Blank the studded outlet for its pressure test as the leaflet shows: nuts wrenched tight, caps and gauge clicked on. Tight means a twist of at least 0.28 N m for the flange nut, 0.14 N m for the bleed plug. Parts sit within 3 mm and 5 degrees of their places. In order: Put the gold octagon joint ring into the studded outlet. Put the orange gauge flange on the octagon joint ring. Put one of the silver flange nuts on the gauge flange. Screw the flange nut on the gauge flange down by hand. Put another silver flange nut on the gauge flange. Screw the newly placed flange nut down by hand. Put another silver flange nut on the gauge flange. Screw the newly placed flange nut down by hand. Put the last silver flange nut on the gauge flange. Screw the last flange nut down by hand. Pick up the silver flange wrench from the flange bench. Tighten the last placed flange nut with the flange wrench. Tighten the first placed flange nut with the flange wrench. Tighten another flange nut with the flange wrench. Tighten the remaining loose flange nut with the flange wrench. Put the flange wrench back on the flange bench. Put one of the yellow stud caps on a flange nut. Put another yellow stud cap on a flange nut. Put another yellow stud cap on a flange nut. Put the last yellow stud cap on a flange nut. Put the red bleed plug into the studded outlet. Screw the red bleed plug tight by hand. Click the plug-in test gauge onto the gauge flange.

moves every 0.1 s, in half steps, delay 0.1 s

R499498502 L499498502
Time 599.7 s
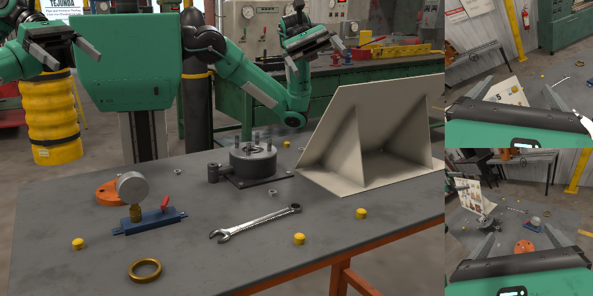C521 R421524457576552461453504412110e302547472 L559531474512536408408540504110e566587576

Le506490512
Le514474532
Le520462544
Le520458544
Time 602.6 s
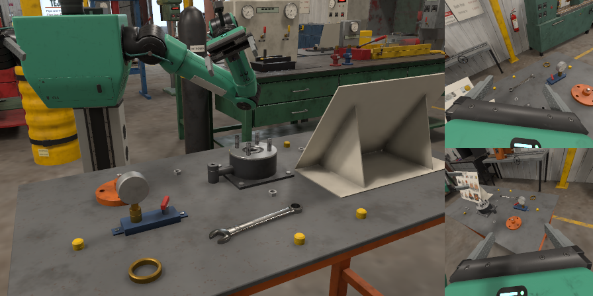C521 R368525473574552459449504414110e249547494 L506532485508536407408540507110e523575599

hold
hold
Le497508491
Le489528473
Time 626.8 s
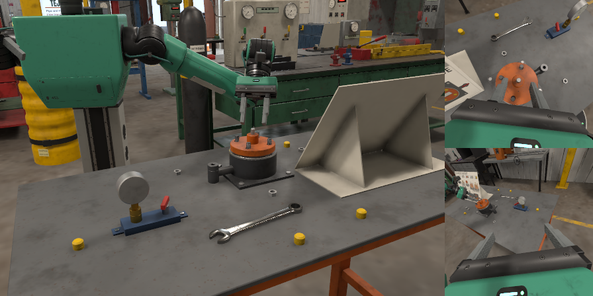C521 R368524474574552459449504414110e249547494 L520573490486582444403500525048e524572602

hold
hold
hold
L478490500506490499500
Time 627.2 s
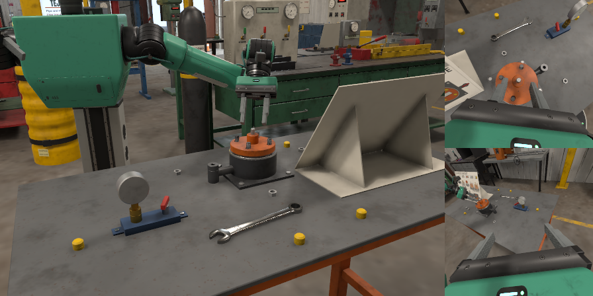C521 R368524474574552459449504414110e249547494 L520573490486582444403500525048e526566605

L456480497511478498488
L431474495518464498500
L415474494524452500500e552396436
L414482495529444503500
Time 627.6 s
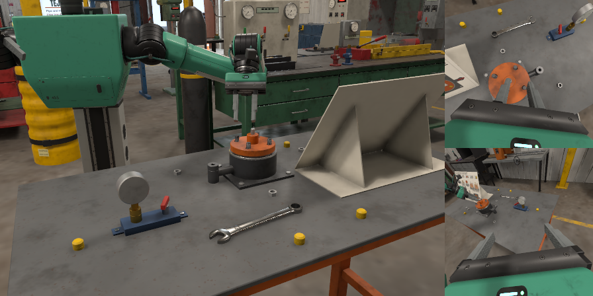C521 R368524474574552458449504414110e249546494 L511570489495586449400500509036e530559601

L420490497532438507500
L425500500532434510500
L426512503530434513500e504310394
L424524502528436516500e480320393
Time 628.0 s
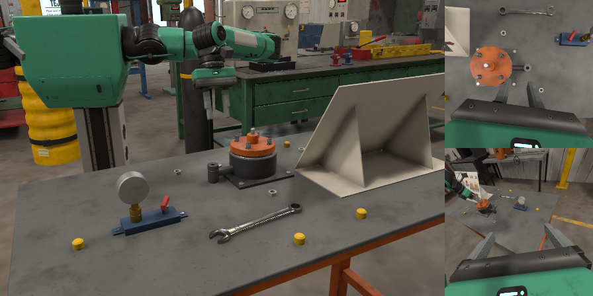C521 R368525473574552459449504414110e249546494 L495569488510595472406500466036e540526581

L418546500524440518500e467360388
L413570497520446521500
L423582496515458517500
L437580496510470514500
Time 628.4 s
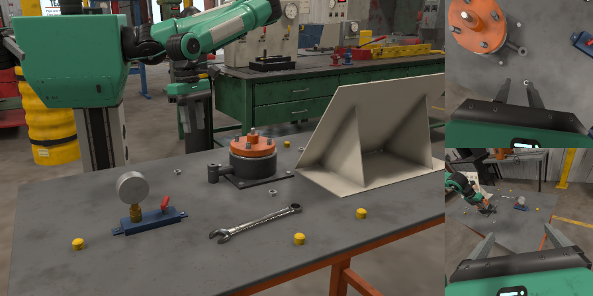C521 R367524474574552458449504414110e249546494 L478578488507600494430501429036e534496557

L456562497505482511500
L472540498502490508500
L486518500
L494504501498498503500
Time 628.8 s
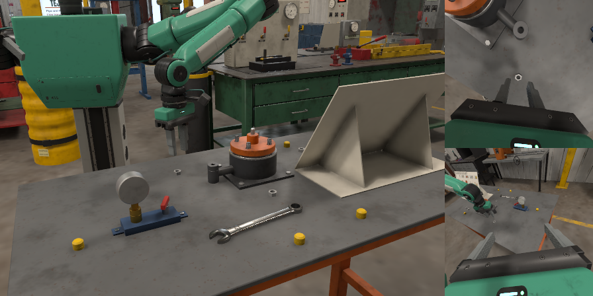C521 R368525473574552459449504414110e249546494 L468592487501600501442501418036e528493542

hold
hold
hold
hold
L502500501
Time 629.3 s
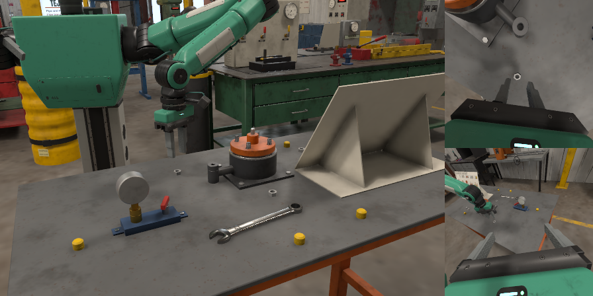C521 R368524474574552459449504414110e249546494 L468593487500600500443500418036e528493542

hold
hold
L501500503
L498514506
L494532508501500498500
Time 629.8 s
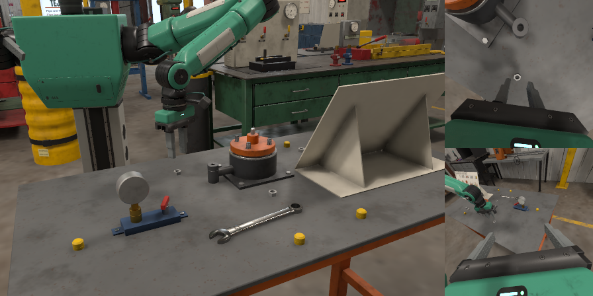C521 R368524474574552459449504414110e249546494 L468593487500600500443499418036e529494543

L494542508
L494542508
L496534507e487498472
L497526505e485490473
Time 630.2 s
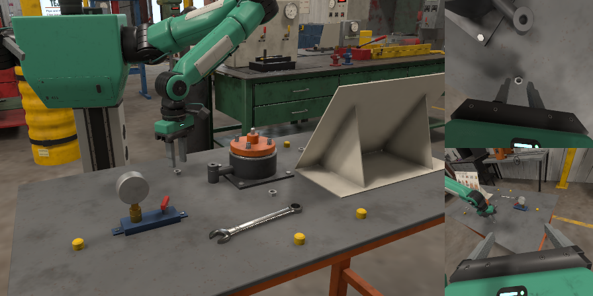C521 R368525473574552459449504414110e249546494 L467602488500600500443501418036e527495538

L499522502500498500500e488496478
L501520503
hold
L499502502
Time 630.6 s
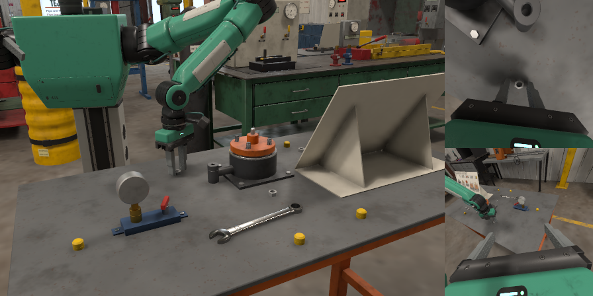C521 R367525474574552459449504414110e249546494 L467607489500600501444501417036e525495533

L499498502
hold
L499498502500500500477
hold
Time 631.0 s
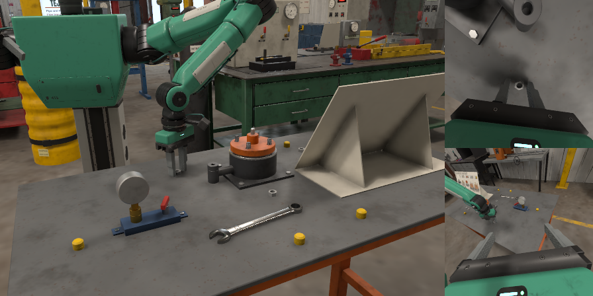C521 R368524474574552459449504414110e249546494 L467608489500600501444501417032e525495533

hold
hold
L501494503
L503480502
L508462503500498500500
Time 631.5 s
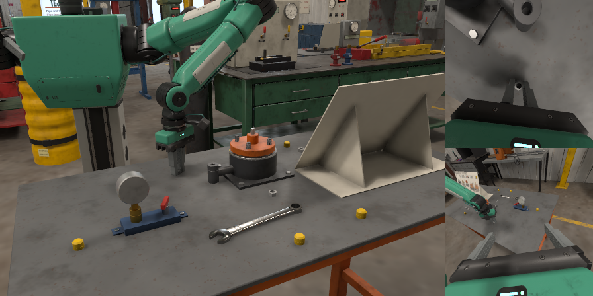C521 R368524474574552459449504414110e249546494 L467607489500600501444501417018e525495533

L519454503500480500500
L535452505500460500500
L557450505500440500500
L575446507500424500500
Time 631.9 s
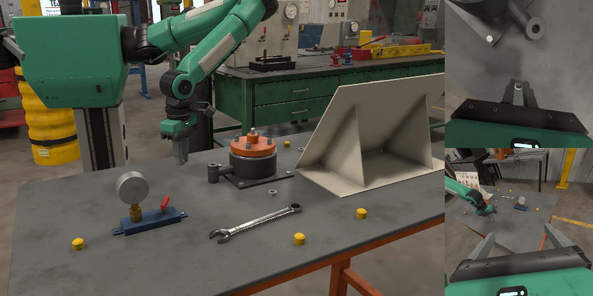C521 R367524474574552459449504414110e249546494 L471599489500600500456500410018e529493543

L582444507500416500500e535536596
L584442508500416500500e527544588
L584442508500416500500e522550582
L582442507501416498500e518558570
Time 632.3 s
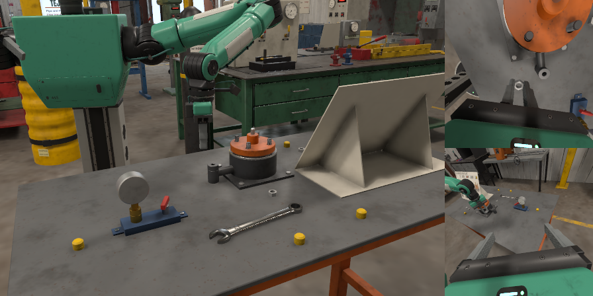C521 R368524474574552459449504414110e249546494 L488587490499600500514500401018e536501564

L577448508501422498500e511564551
L569454508501430498500
L552464506501448498500
L533476505501464498500
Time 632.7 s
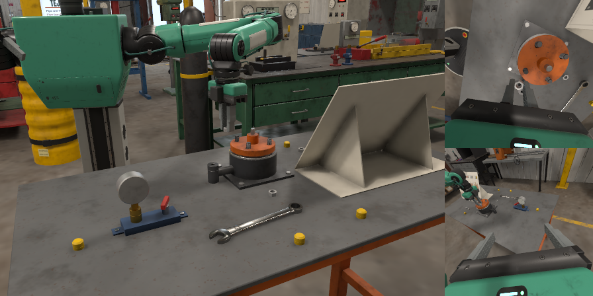C521 R368525474574552459449504414110e249547494 L504576491499600499565500424018e539516577

L517486504501482498500
hold
hold
hold
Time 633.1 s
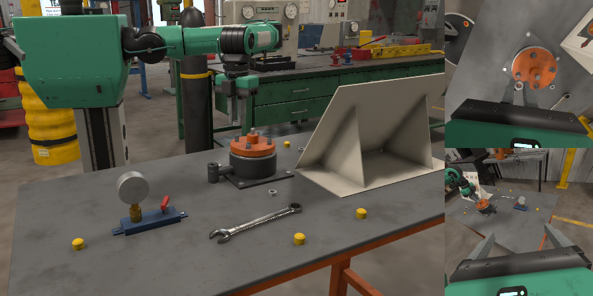C521 R368524474574552459449504414110e249547494 L509573491500600500577500436018e540520579

hold
L499498504
hold
hold
L497514508
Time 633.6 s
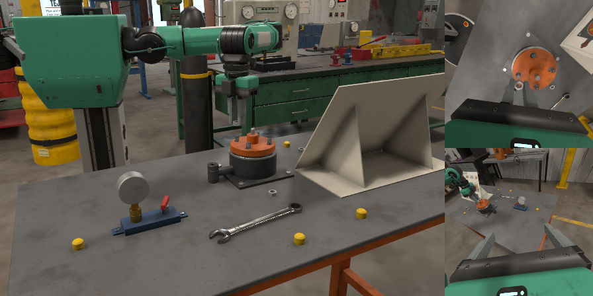C521 R368524474574552459449504414110e249547494 L509573491500600500576500436018e540521579

L499530509
L500534507
L499528504
L498520503
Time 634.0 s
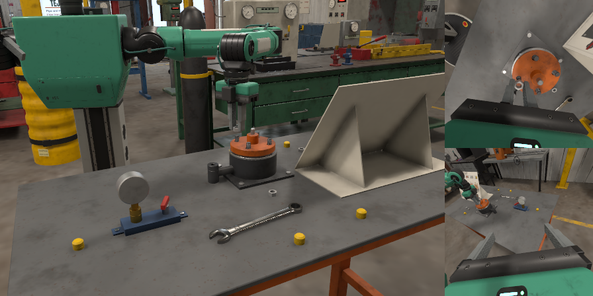C521 R368524474574552459449504414110e249547494 L509578492500600500576500436018e540525580

L498512503
L498508503
L498508503
L499504504
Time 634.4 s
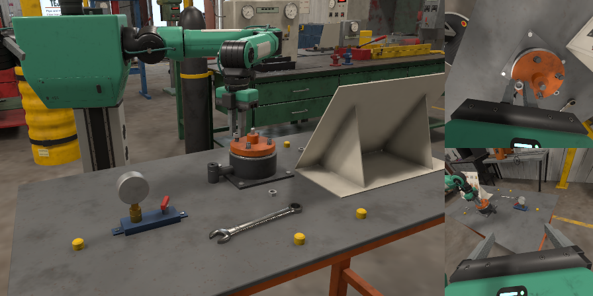C521 R368524474574552459449504414110e249547494 L509582492500600500576500435018e540526580

L499500504
hold
hold
L499500504500538500500
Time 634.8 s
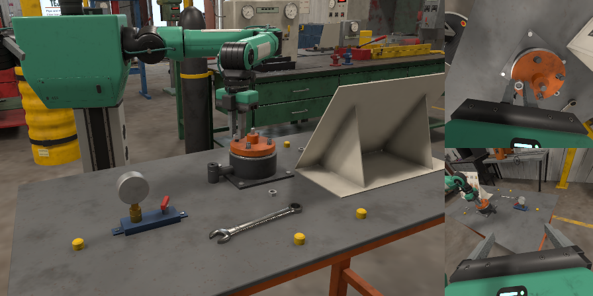C521 R368524474574552459449504414110e249547494 L509583492500600500576500436018e540526580

L499500504498578499500
L498500503499602497500
L498500503499612497500
L497500505501616498500
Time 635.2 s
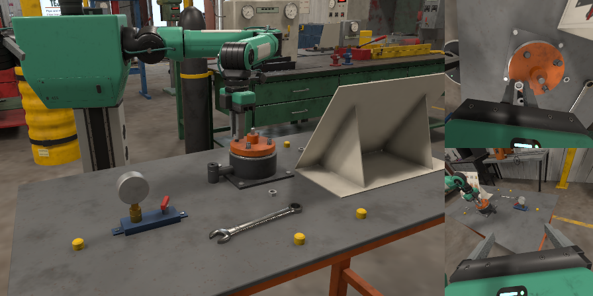C521 R368525474574552459449504414110e249547494 L509583492500600500548500412018e540526580

L498500506501616498500
L498500506501618498500
L498500506501618498500
L498500506499616497500
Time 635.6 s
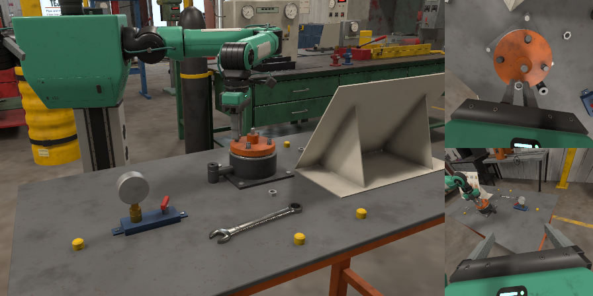C521 R368525473574552459449504414110e249547494 L509583492500600500455500411018e540525580

L498500506499618497500
L498500506501618498500
L498500506501618498500
L497500508501618498500
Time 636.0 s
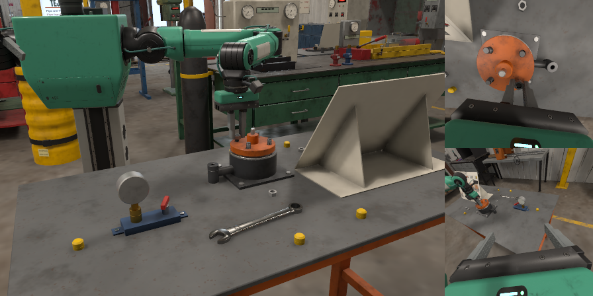C521 R368524474574552459449504414110e249547494 L509583491500600499403500476018e540525580

L497500508501618498500
L497500508499616497500
L497500508499616497500
L498500506501618498500
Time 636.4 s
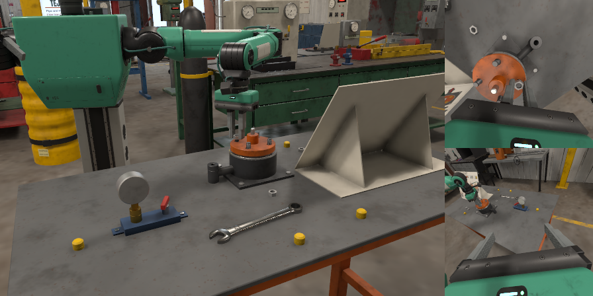C521 R368524473574552459449504414110e249547494 L509583491500600499419500558018e540528580

L500500507502618497500
L500500507501618496500e501492498
L500500507499618497500
L500500507501616498500e500498500
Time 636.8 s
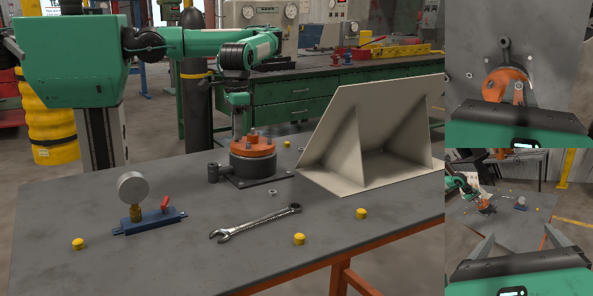C521 R368524474574552459449504414110e249546494 L509583492500600499492501600018e540526580

L500500507501616498500e501480498
L500500507501616498500
L500500507501618498500
L501500506499616497500
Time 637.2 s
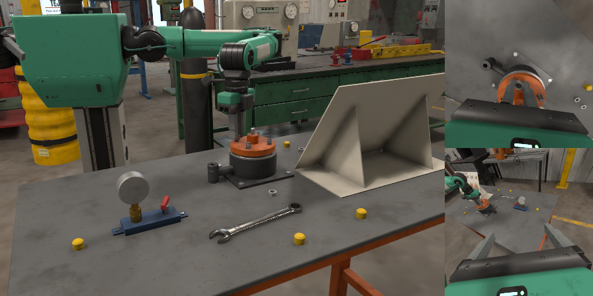C521 R368524474574552459449504414110e248546494 L509584492500600499571501571018e540527580

L499500504499614497500
L499498504501588498500
L499500504501558498510
L499498504501530498509
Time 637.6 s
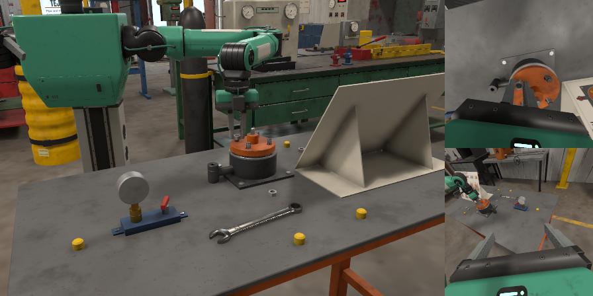C521 R368524474574552459449504414110e249546494 L509584492499600499600501501018e540525580

hold
L500496507
hold
hold
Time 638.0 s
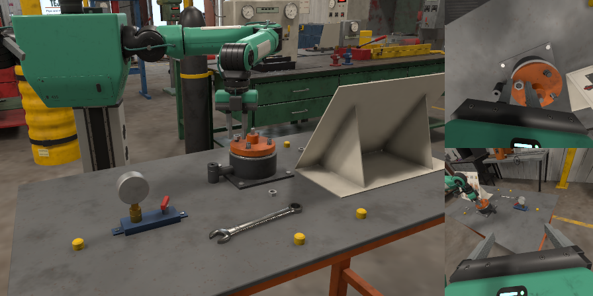C521 R368524473574552459449504414110e249546494 L509584492500600500599500487027e540524580

hold
hold
hold
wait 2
Le501516503
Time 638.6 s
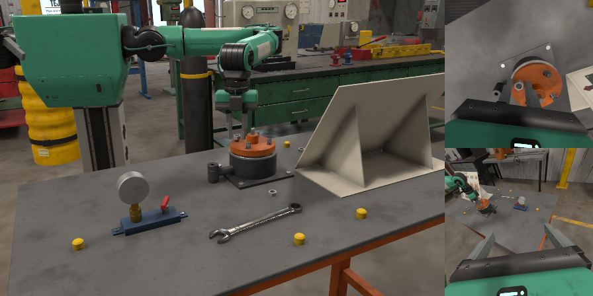C521 R368524474574552459449504414110e248546494 L509584492500600500599500487027e540524580

L500498507e501520503
Le500506500
hold
hold
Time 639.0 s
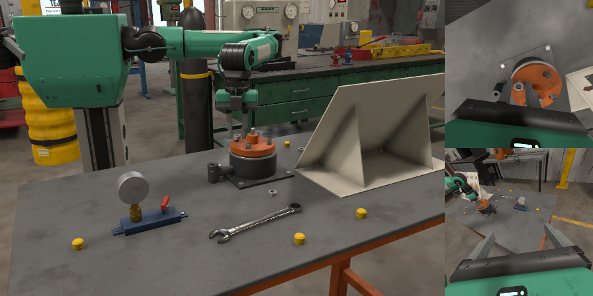C521 R368524474574552459449504414110e249546494 L509584492500600500599500487027e540528580

L498496503498462499500
L498498503497422501500
L499498502499400502500e501486498
L499498502499390502500
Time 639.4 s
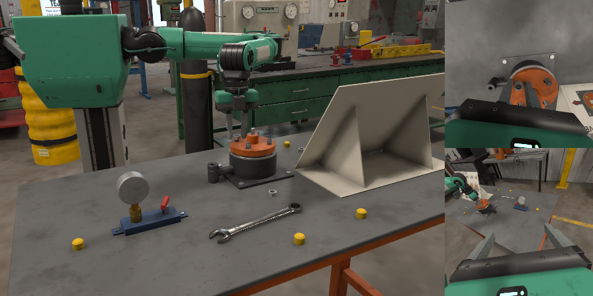C521 R368524474574552459449504414110e249546494 L509584492500600499597501524027e539530581

L499496504500384500500
L498498506499384502500e502492497
L499496504499384502500
L498498503499386502500
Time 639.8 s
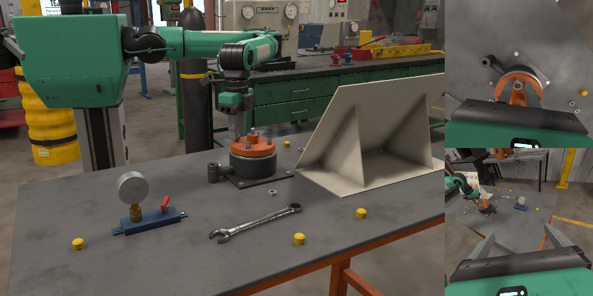C521 R368525474574552459449504414110e249546494 L509584492500600499555500583027e540528581

L499496502499384502500
L499498502499384502500
L498498503499384502500
L499498504499384502500
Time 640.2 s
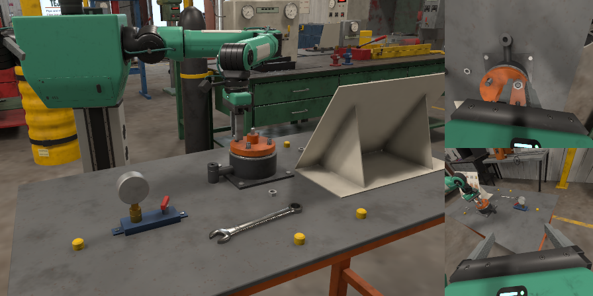C521 R368524474574552459449504414110e249546494 L509584492500600499463501593027e540527580

L499498504499384502500
L499498504499384502500
L498498503500384500500
L498498503500384500500
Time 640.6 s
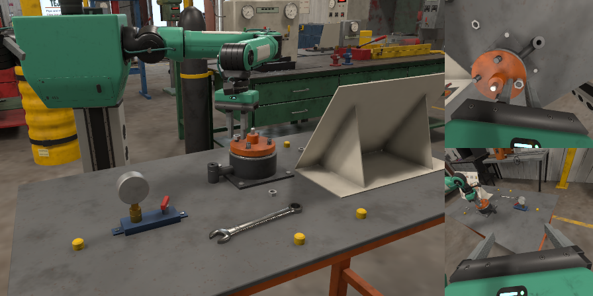C521 R368524474574552459449504414110e249546494 L509584492500600499405500532027e540529581

L499496502499386502500
L498498503499384502500
L499498504499384502500
L499496504499384502500
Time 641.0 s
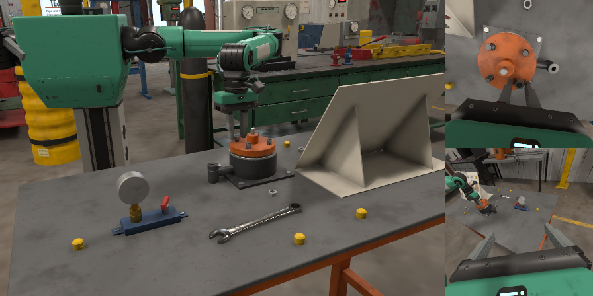C521 R368524474574552459449504414110e249546494 L509584492500600500413500450027e540527580

L499498504499384502500
L499498504500384500500
L498498503500384500500
L498496503500390500500
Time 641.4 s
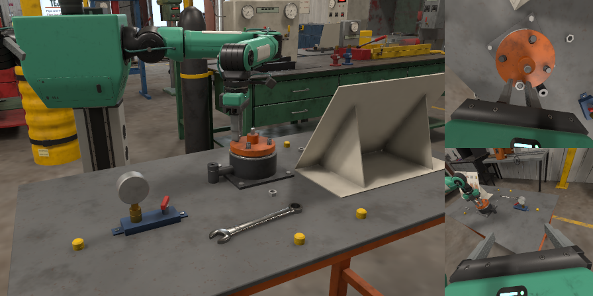C521 R368524474574552459449504414110e249546494 L509584492500600500482500402027e540528580

L499496504499414502500
L499496504499444502486
L499500504500472500500
L497498508503490499500
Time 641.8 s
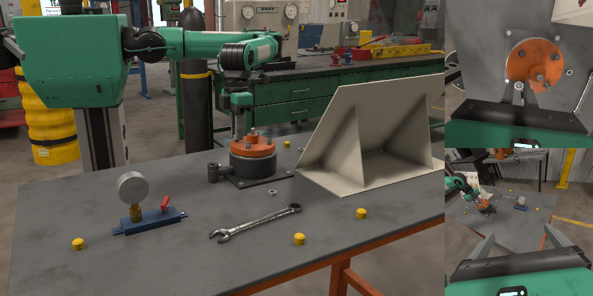C521 R368525473574552459449504414110e249546494 L509584492500600499536499407019e540529580

hold
L499498509500506500500
L499498509500540500500e501504498
L499498509501576498500e502482497
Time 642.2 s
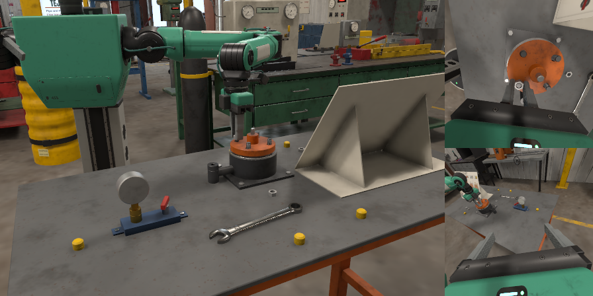C521 R368525473574552459449504414110e249546494 L509584492500600499538499407018e540528580

L499498509501600498500
L499498509501612498500
L499498509501618498500
L499498509502618497500
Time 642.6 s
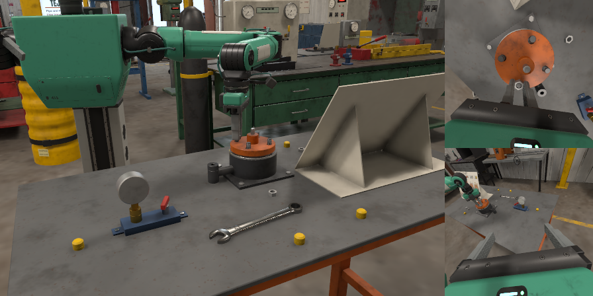C521 R368525473574552459449504414110e249546494 L509584492499600499463499407018e540528580

L499498509501618496500
L499498509501620498500
L499498509501620498500
L499498509502618497500
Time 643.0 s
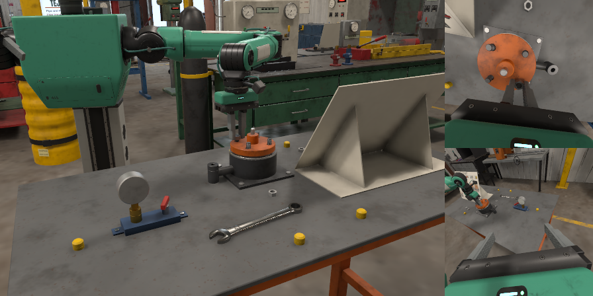C521 R368524473574552459449504414110e249546494 L509584492500600499405499468018e540528580

L499498509502618497500
L499498509502618497500
L499498509501620498500
L499498509501618498500
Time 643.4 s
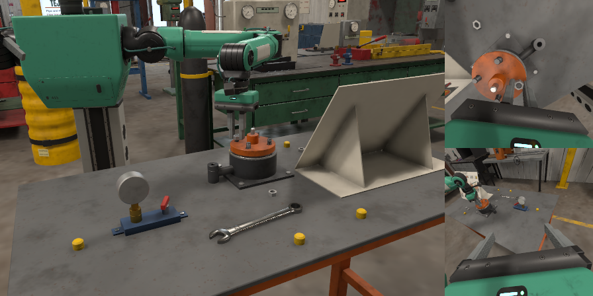C521 R368525473574552459449504414110e249546494 L509584492500600499414500550018e540528580

L499498509502618497500e503480499
L499498509501618496500e502482497
L499498509499620497500e501490498
L499498509501620498500e500490500
